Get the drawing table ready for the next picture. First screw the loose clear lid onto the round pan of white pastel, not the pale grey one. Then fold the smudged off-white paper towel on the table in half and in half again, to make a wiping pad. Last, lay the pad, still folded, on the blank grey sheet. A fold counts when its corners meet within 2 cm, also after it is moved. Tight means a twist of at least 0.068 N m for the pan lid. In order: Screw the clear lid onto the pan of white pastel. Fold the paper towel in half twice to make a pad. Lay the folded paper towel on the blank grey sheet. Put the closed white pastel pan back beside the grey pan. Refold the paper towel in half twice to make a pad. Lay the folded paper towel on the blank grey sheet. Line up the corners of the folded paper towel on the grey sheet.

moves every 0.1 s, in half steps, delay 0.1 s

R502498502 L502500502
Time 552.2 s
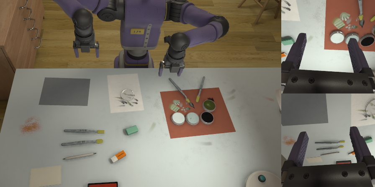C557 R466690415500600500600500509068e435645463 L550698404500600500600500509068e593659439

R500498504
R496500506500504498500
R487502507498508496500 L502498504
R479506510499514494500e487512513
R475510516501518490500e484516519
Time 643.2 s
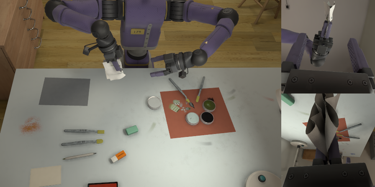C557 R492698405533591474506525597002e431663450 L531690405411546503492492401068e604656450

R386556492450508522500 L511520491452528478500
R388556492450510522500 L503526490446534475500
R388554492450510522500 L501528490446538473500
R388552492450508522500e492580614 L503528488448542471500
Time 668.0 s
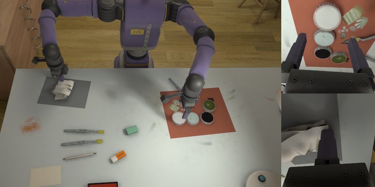C557 R432738417505600500511500599000e422680473 L566718375500600500492500600068e580666430

R500508500
R502506502
hold
hold
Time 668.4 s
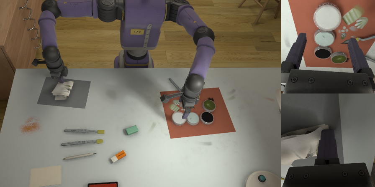C557 R432740417505600499511500599000e422680472 L566718375500600500492500600068e580666430

hold
R502494502500500500510
R502488502500500500506
R500476502498500496500
R500464502499500492500
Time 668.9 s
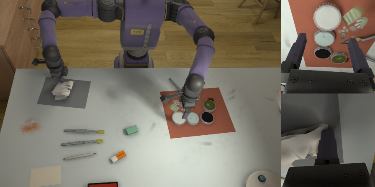C557 R432739417505600500511500599003e422680473 L566718375500600500492500600068e580666430

R500458500499500486500
R496458498500498482514
R487466493498496478500
R481478486498494474532
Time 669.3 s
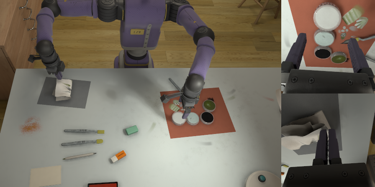C557 R431729416518598499510500600002e422680473 L566718375500600500492500600068e580666430

R479486482498494472500
R478490480498494472518
R483494485498494480500
R491496491497496488500
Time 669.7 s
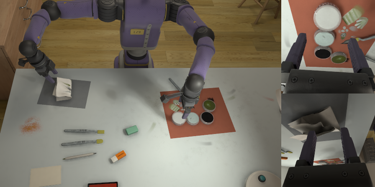C557 R425727412539592499505499600040e423680467 L565718375500600500492500600068e580666430

hold
hold
hold
hold
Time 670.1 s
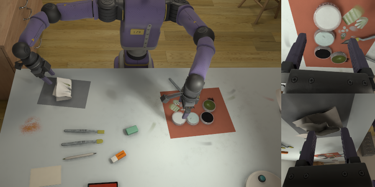C557 R425726411542591498503500600040e423680466 L566718375500600500492500600068e580666430

R500498504494494497497
R497498506488484497489
R493500507478470496500
R491500509468460495490
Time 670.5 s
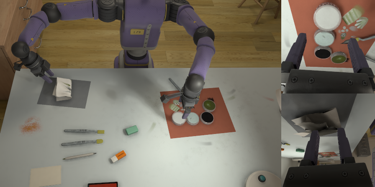C557 R423727411545589496491510599029e423680467 L566718375500600500492500600068e580666430

R491500511462452495500
R491500513458448494492
R493502511454450494500
R497504510452452496496
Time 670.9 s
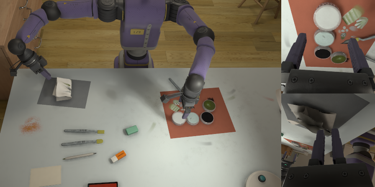C557 R421727413552584486457540581011e422680471 L566718375500600500492500600068e580666430

R501506508450454496500
R507510509448456494500
R509510507447458491500
R511510507446460493495
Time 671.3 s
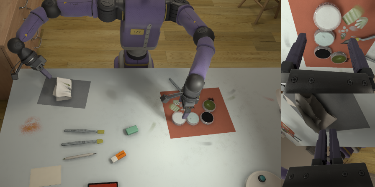C557 R422730415563573474438567541005e422680473 L566718375500600500492500600068e580666430

R512510505446466495500
R512508505450470496500
R510506505462478499500
R506504504476488500500
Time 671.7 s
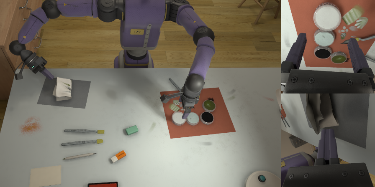C557 R424732415572560465436577500000e421681474 L566718375500600500492500600068e580666430

R504500504488494499500
hold
R504498502
hold
hold
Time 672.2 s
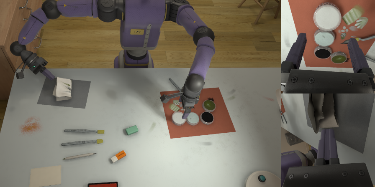C557 R424732415573558464436577495000e422681473 L566718375500600500492500600068e580666430

R508500501
R512504499
R520508496
R527512494
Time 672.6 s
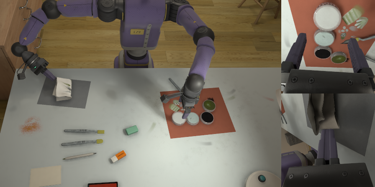C557 R426734415573558464436577495000e422681473 L566718375500600500492500600068e580666430

R529512494
R526512496500500502500
R520512498500498504500
R516510497501498506500
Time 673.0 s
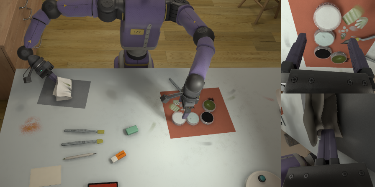C557 R431737413572559464435576494000e422682474 L566718375500600500492500600068e580666430

R514508499503498512500
R510506501504496520500
R508506501506496529500
R506508501507496533500
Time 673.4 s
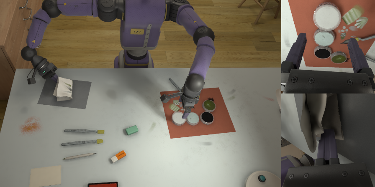C557 R433738413564570468425566495000e421680476 L566718375500600500492500600068e580666430

R506508501507496535500
R506508503509496537500
R504508502509494535500
R504508502509494535500
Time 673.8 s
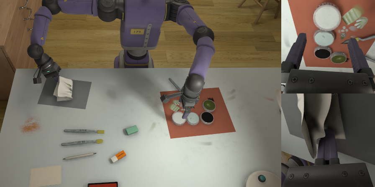C557 R434739413544586475411544495000e421679477 L566718375500600500492500600068e580666430

R504508502509494535500
R504506502509494535500
R502506502509494535500 L502498504
R502504502509494531500
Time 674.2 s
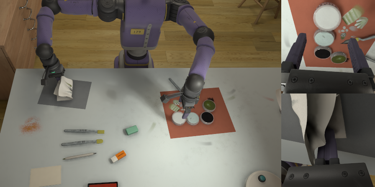C557 R434739413521596482402520493000e421678476 L566718375500600500492500600068e580666430

R502502502508496525500
R502502502505498516500
R502500502503500508500
hold
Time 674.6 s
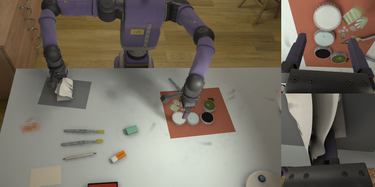C557 R434740412508599487401507492000e422679473 L566718375500600500492500600068e580666430

hold
hold
R502498504501500488510
R504498504502500474512
R506496503503500468500
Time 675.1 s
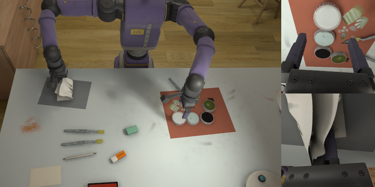C557 R434739413515598488401514492000e422679473 L566718375500600500492500600068e580666430

R510496503503500468521
R512496501500500472500
R510498503500500478513
R514496503501500484500
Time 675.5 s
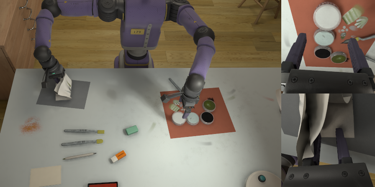C557 R436738413536592489407536492030e422679473 L566718375500600500492500600068e580666430

R514500503503500492513
R516500505502498496500
R514502505504498500512
R516500505504498502500
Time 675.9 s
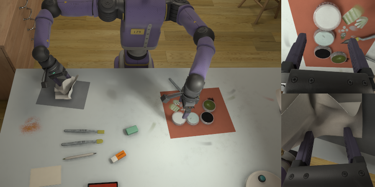C557 R439736413541591490409540492055e422679472 L566718375500600500492500600068e580666430

R514504505503498506509
R515504507503498514500
R513508507502500520500
R512510505502500522500
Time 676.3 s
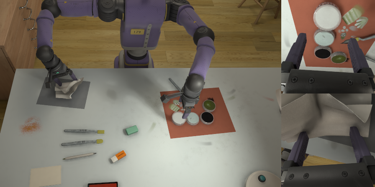C557 R441736413532594493406532492068e422679472 L566718375500600500492500600068e580666430

R508510505504498524500
R505510506504498524500
R503510506502500524500
R504508504500500522500
